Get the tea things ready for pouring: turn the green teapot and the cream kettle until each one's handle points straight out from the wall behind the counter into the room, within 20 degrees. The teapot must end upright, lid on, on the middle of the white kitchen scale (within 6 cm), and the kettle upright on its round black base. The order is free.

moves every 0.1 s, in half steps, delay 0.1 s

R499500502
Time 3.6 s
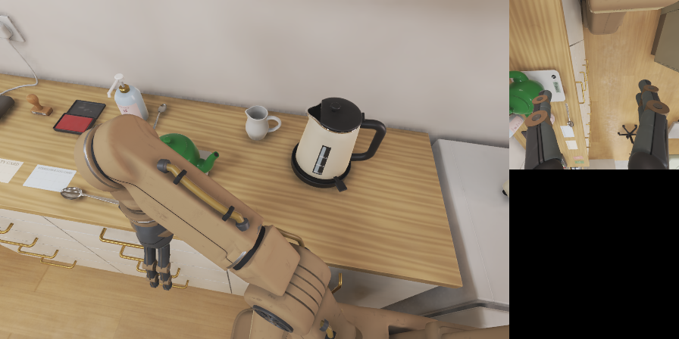C556 R477609291500600500484500401106t500437622i510562623m490562623e517581269

R494516504498498499500t500506500i500494500m500494500
R484540506496494498500t500512500i500489500m500489500
R465560504494492504500t500511500i500489500m500489500
R445572500490496513500t500509499i500490499m500490499
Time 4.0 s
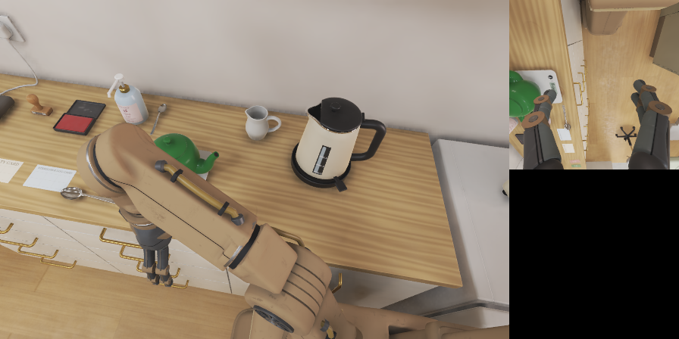C556 R476613291501600499486499401099t500443623i510556624m490556624e517581269

R432572496487506523500t500507499i500490499m500490499
R426562493487514529500t500506500i500489500m500489500
R426548493487518529500t500506500i500488500m500488500
R430536495487522529500t500506500i500488500m500488500
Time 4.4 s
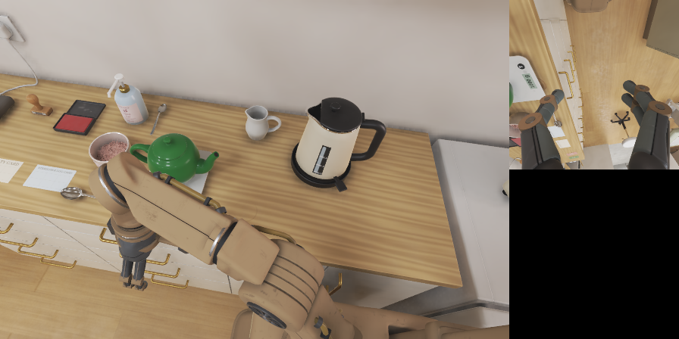C556 R459630289483598489483487402073t500454622i510541623m490541623e515581270

R435528497487524529500t500507500i500488500m500488500
R440520502488524527500t500508500i500489500m500489500
R443516505488526526500t500509500i500495500m500495500
R446512508487528523500t500509500i500496500m500496500
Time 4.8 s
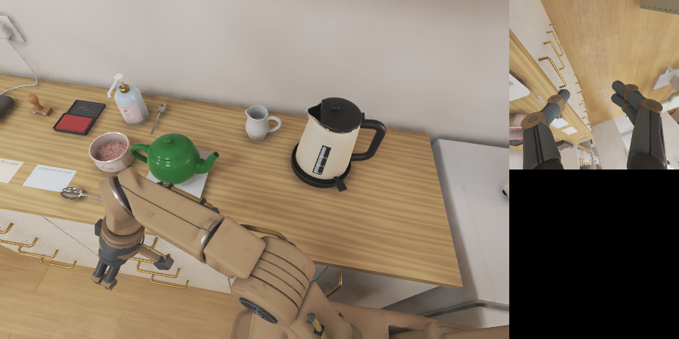C556 R445636289462591485469473409051t500462622i510528623m490528623e513583271

R449508512487528523500t500509500
R451506517489528524500t500504499i500495499m500495499
R454504519488530521500t500515497i500486497m500486497
R457502522488530521500t500503500i500499500m500499500
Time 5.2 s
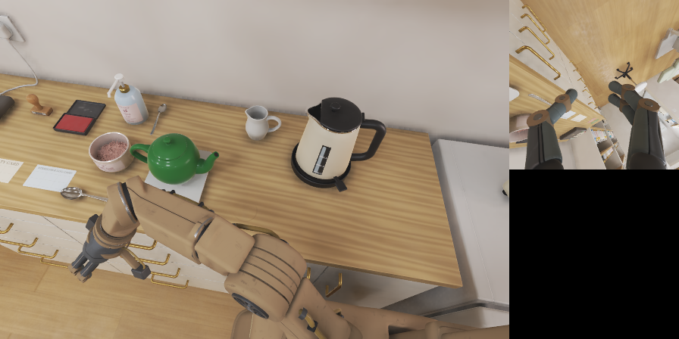C556 R433637291445582487456458420037t500472622i510524623m490524623e511584272

R460500526489530519500t500510498i500495499m500495499
R461498528489532519500t500497501i500506501m500506501
R465500530489532519500i500505501m500505501
R468500532490530517500
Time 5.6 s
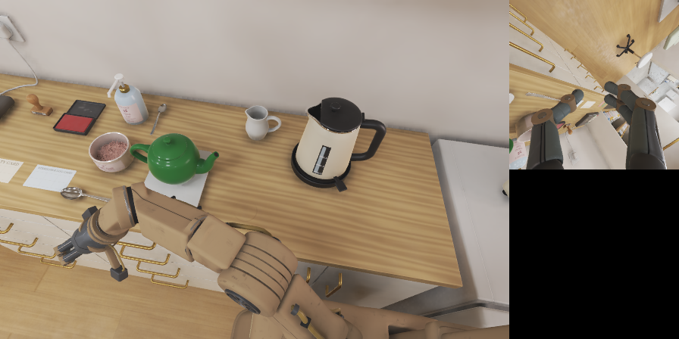C556 R425637296433574494447447434025t500479621i510519622m490519622e509586274

R471498535490532517500
R474498539490532517500
R477498540492532518500
R481498542493532516500t500499500
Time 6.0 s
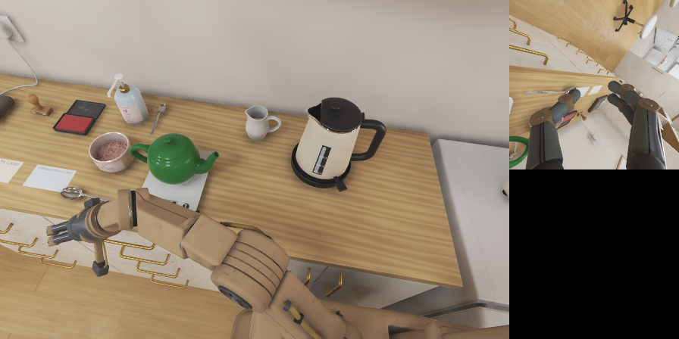C556 R418637305423563508441433455034t500475622i510524623m490524623e507588275

R483498543491532516500
R485498544491532516500
R490500546491532516500
R493502545491534516500
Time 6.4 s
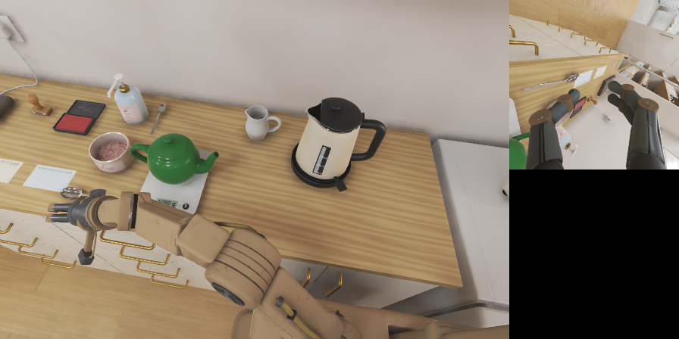C556 R414636314419555523441423475035t500474622i510524623m490524623e505590276

R497502547491534516500
R499502546491532516500
R503502547492532514500
R505502548493534515500
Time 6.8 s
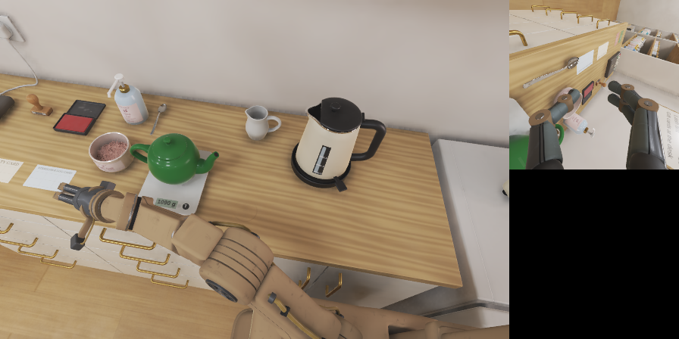C556 R414637325421548539447415496035t500474622i510524623m490524623e502592277

R507506547493534515500
R511506544493534515500
R515506544493534515500
R517510545492534514500
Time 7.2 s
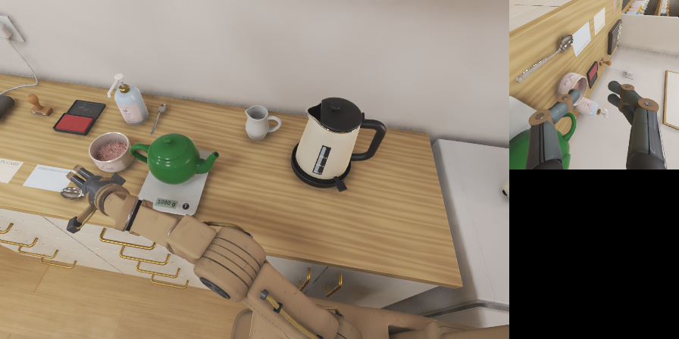C556 R416638336429542557458410513035t500474622i510524623m490524623e500595279

R520510544492534512500
R523510541494534513500
R526512540496534514500
R528514539494534513500
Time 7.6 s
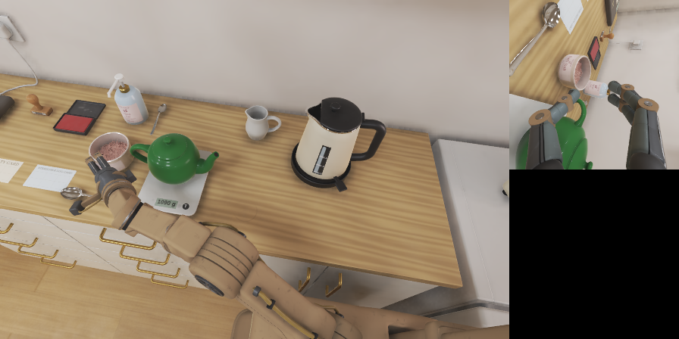C556 R421640345442539571473408528035t500474622i510524623m490524623e498599280

R530514535494536513500
R534516533494536513500
R535518529494534513500
R538518528497534512500
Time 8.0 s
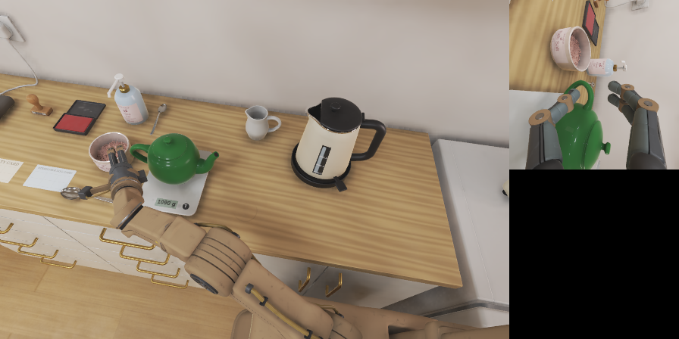C556 R429643353459537583491407537035t500474622i510524623m490524623e496603281

R533516524498532510500
R528514517497526507500
R517510510498516504500
hold
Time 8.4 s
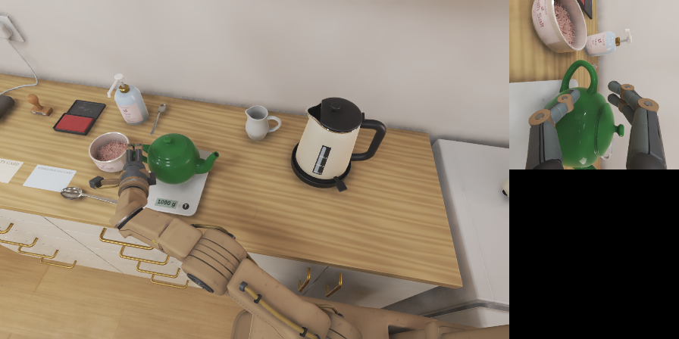C556 R436647358475537589506408539035t500474622i510524623m490524623e494606282

hold
R498500504i500499500m500499500
R495506520t500501500
R491514535499500502500t500509498i500493498m500493498
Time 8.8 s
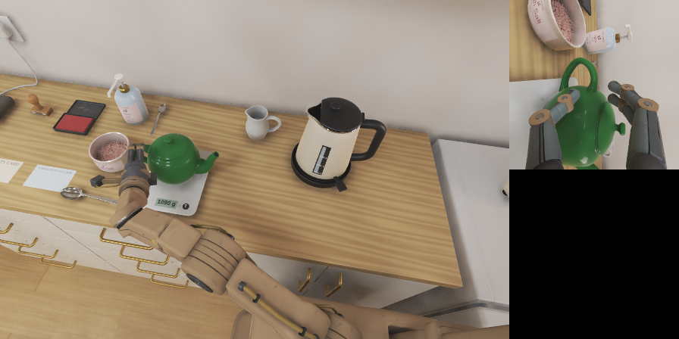C556 R436647359476537590506408539035t500474622i510524623m490524623e493607283

R489516539t500502500i500498500m500498500
R489514534t500504499i500496499m500496499
R492510527t500513496i500489497m500489497
R493508521t500503501i500497501m500497501
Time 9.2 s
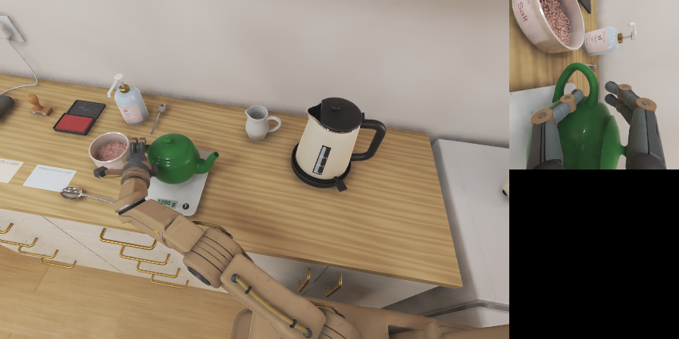C556 R434650367476537590507408540025t500480621i510520622m490520622e492617287

Rt500501502i500498502m500498502
Rt500500503i500499502m500499502
Rt500503501i500496501m500496501
Rt500505500i500495500m500495500
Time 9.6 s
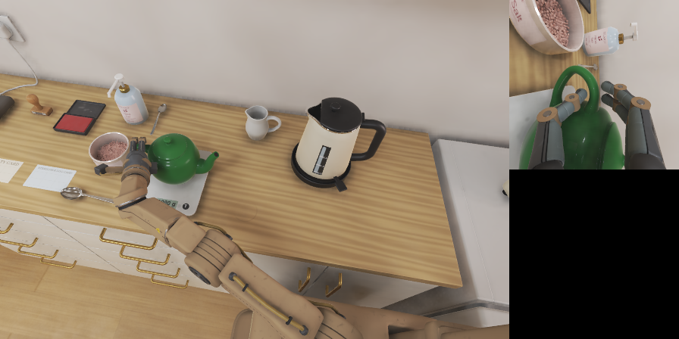C556 R433651368475537590507408539016t500484622i510515623m490515623e491622288

Rt500506500i500494500m500494500
Rt500501500i500494500m500494500
Ri500494499m500499499
Rt500505498i500497499m500495498
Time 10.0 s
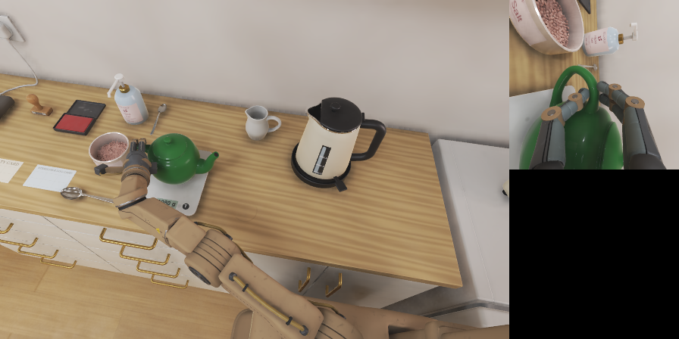C556 R433651368475537590507408539009t500487623i510509624m490512624e491622288

Rt500519492i500489495m500486494
Rt500529483i500480489m500477489
R500500500500496500500t500533477i500475485m500473485
R498504495500490500500i500476486
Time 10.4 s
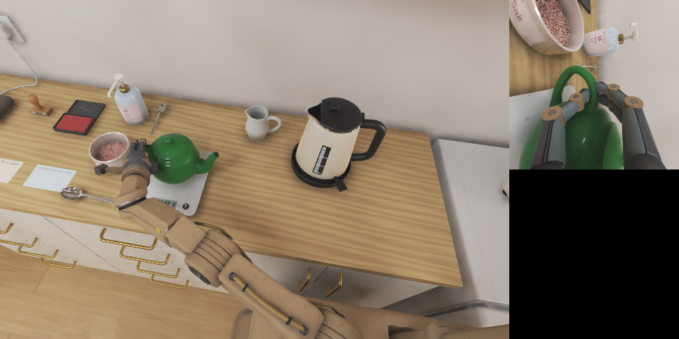C556 R433651368475537590507408539005t500489622i510508623m490511623e491622288

R498504486500482500500m500473485
R495502476500472500500t500531478
R498502471498468499500
R500504471497470501500
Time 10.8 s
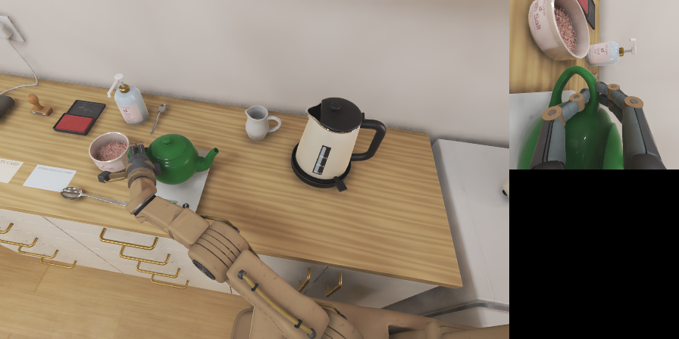C556 R432651365460535585500408539005t500489622i510508623m490510623e494613288

R501504474497472501500
R502504477498472499500
R505504478498474499500
R505504478498476499500
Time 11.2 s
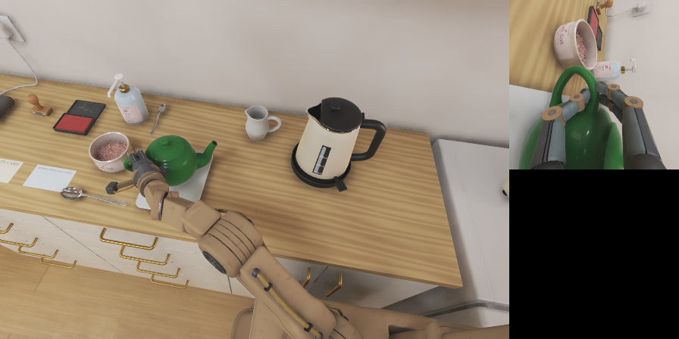C556 R432651359443535574492408538005t500490622i510508623m490511623e499604288

R506504481498474499500
R507504479498472499500
R510502478498470499500
R513502477498468499500
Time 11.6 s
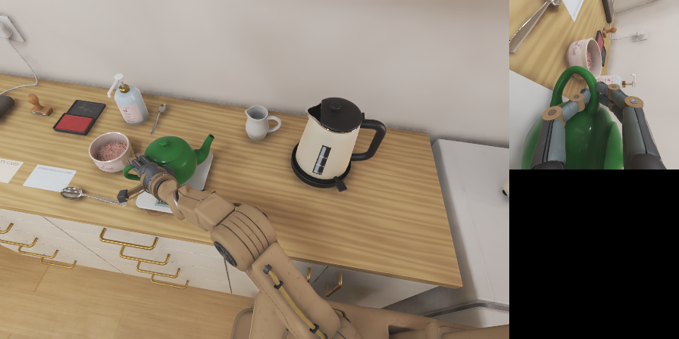C556 R434651354429535561484408535005t500490622i510508623m490511623e504600289

R518504475499464497500
R520504476499462497500
R521504477498462499500
R522504479498462499500
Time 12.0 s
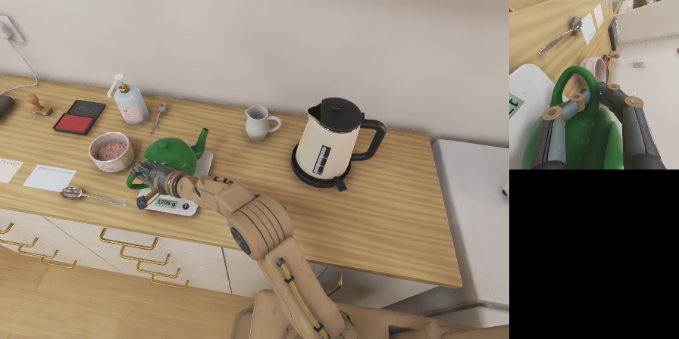C556 R438651348415536539475408530005t500490622i510508623m490511624e510597293

R525504483498462499500
R527504484498462499500
R530502487501462498500
R531502490501460498500
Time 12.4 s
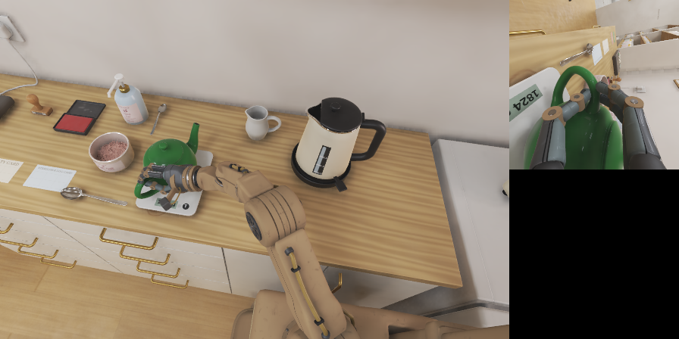C556 R443651343408536513467408522005t500490622i510508623m490511624e515599298

R531504494498460499500
R532502497498462499500
R530504501501466498500t500530479i500475485m500471483
R523504502501472498500
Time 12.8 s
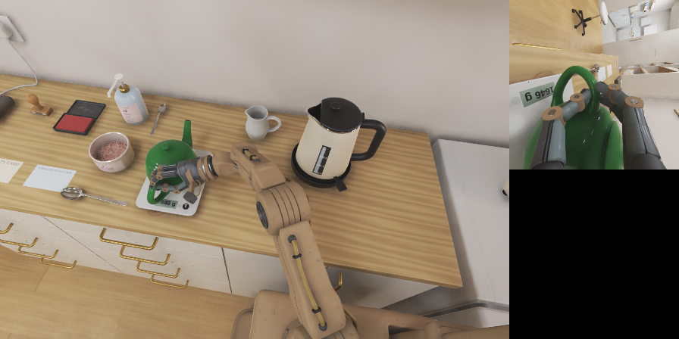C556 R451651341408536485462408512005t500490622i510508623m490511624e519606304

R514504502500482500500
R507504503
hold
hold
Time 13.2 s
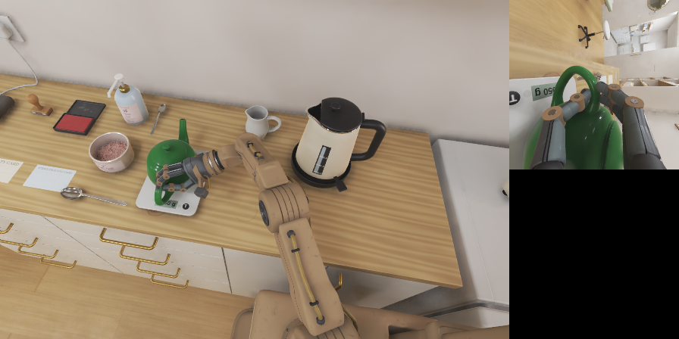C556 R453651341410536476461408508005t500490622i510508623m490511624e521612308

R499502502t500523486i500480489m500477488
R499500502t500509496i500493497m500492497
R501498503t500499500i500501500m500501500
R504496502t500499500i500501500m500501500
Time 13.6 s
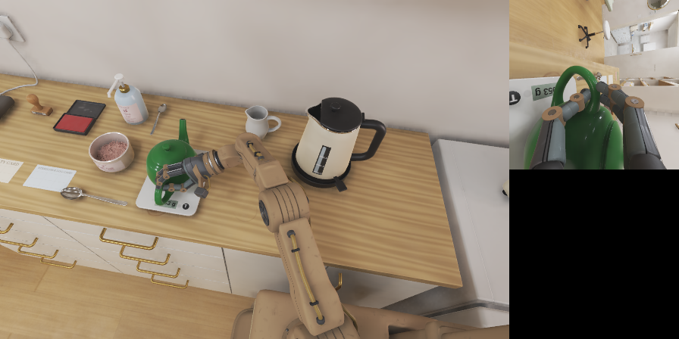C556 R454651341410536476461408508007t500489622i510509623m490513624e521612308

R509494504t500499500i500502500m500501500
R519490506t500498500i500502500m500502500
R531486510t500495500i500507500m500505500
R537484510t500489500i500512500m500509499
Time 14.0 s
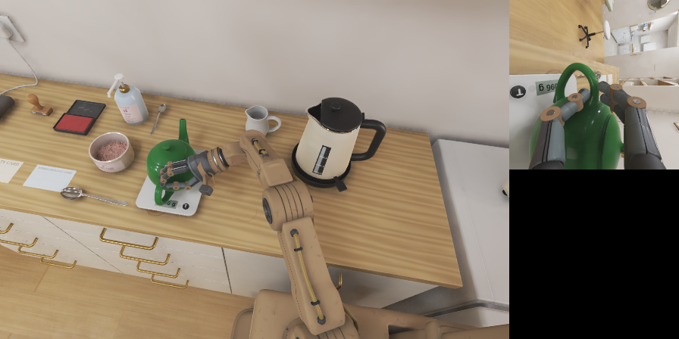C556 R457650342410536476461408507011t500487622i510511623m490514624e522611308

R537484510t500485500i500516500m500513499
R529488509t500487500i500514500m500512499
R515494505
R504498502t500496500
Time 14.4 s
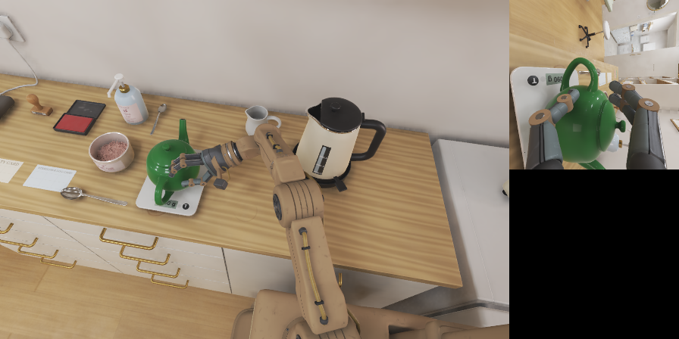C556 R465647344410536476461408507040t500472622i510527623m490527623e526609308

hold
hold
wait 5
R523490504497508501500t500501500i500499500m500499500
R550476507495520502500
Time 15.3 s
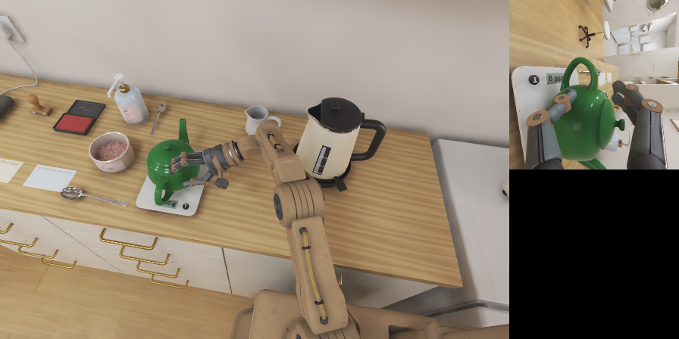C556 R465646344410536476461408507045t500470622i510530623m490530623e527609308

R569466507492528503500
R583462507491530505500
R589464507489532504500
R588466509489534504500
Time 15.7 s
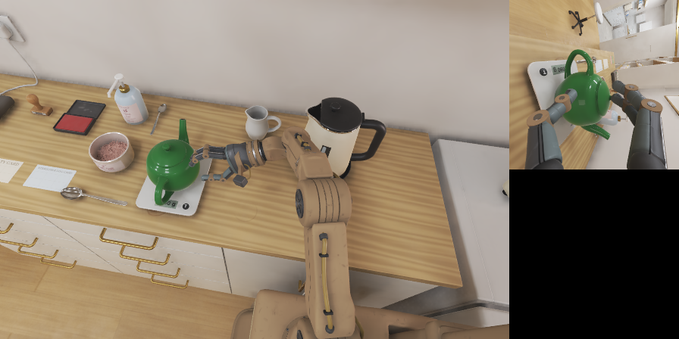C556 R477641346406533489465408518044t500470622i510529623m490529623e536598303

R588468509489534504500
R591470508489532504500
R591472508489532504500
R590474510489534504500
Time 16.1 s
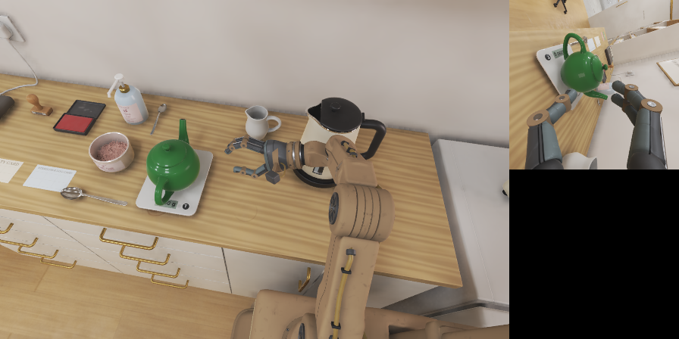C556 R500632348406530514477409535044t500470622i510529623m490529623e545589294

R592476511489534504500
R592478511489534504500
R592482511489534504500
R592484511489534504500
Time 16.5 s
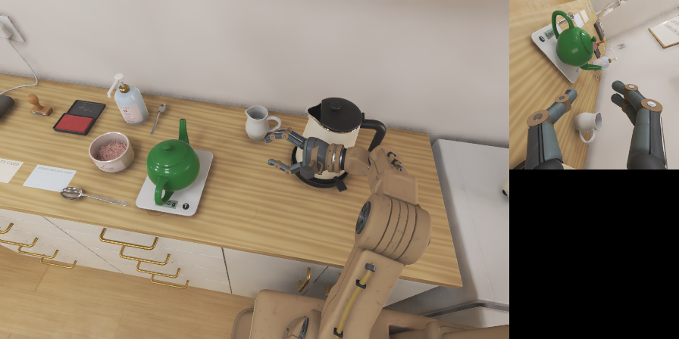C556 R521627351411528536491412546044t500470622i510529623m490529623e552585287

R594486511489534504500
R593488513489534504500
R593492513491534505500
R595494514491534505500
